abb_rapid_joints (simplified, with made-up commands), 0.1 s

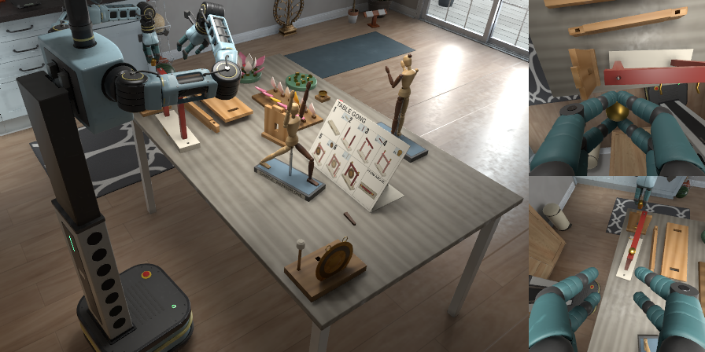R joints 84 23 -66 91 -76 78 -120, 460 67 529, -8 62 -78, 99 13 0, 44, tips 19 -30 130, 19 30 131, -19 30 131, -19 -30 131. L joints 85 65 -94 70 -90 82 -99, 519 475 332, 1 0 -100, -24 -97 -1, 0, tips 19 6 130, 19 -6 130, -19 -6 129, -19 7 129. Torso joints 921. Base. Camera -455 -1384 1266, 53 58 -62, 75 -66 1
T_ROB_R: MoveAbsJ [84.1,23.0,-66.1,91.2,-76.0,78.0,-120.1], v10, fine, tool0;
T_ROB_R: g_MoveTo 43.8;
T_ROB_R: Set_thumb [18.5,-30.2,130.5];
T_ROB_R: Set_index [18.6,29.7,130.9];
T_ROB_R: Set_middle [-18.6,29.9,130.8];
T_ROB_R: Set_ring [-18.6,-30.0,130.7];
T_ROB_L: MoveAbsJ [85.5,64.9,-93.5,70.3,-89.6,81.7,-98.5], v10, fine, tool0;
T_ROB_L: g_MoveTo 0.0;
T_ROB_L: Set_thumb [19.1,5.9,130.1];
T_ROB_L: Set_index [18.6,-5.7,130.3];
T_ROB_L: Set_middle [-18.6,-5.9,129.2];
T_ROB_L: Set_ring [-18.6,7.3,129.4];
Set_torso [920.7];
Set_base [0.0,0.0,0.0];

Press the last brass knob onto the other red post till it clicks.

T_ROB_R: g_MoveTo 44.2;
T_ROB_R: Set_middle [-18.6,30.7,130.7];
T_ROB_R: Set_ring [-18.6,-30.6,130.6];
T_ROB_L: MoveAbsJ [85.6,65.0,-93.5,70.7,-89.6,81.9,-98.3], v20, fine, tool0;
T_ROB_L: Set_thumb [18.1,-4.6,125.1];
T_ROB_L: Set_index [18.6,10.8,121.3];
T_ROB_L: Set_middle [-18.6,7.8,121.7];
T_ROB_L: Set_ring [-18.6,-7.1,121.9];
Set_base [0.0,0.1,0.0];
